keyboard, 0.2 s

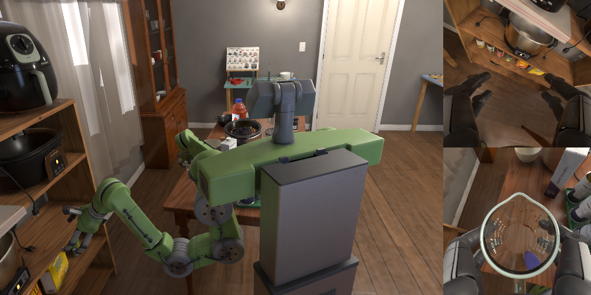R -169 709 1354, 0 77 64, 100 0 -1, 70, tips 18 -40 146, 18 45 147, -18 46 147, -18 -40 147. L -510 666 781, -70 70 13, -18 -35 92, 91, tips 18 54 146, 18 -53 147, -18 -54 147, -18 54 146. Base. Camera 905, -1 42 91, 100 3 0

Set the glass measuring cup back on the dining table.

R> x15 B 9 34 -1.5
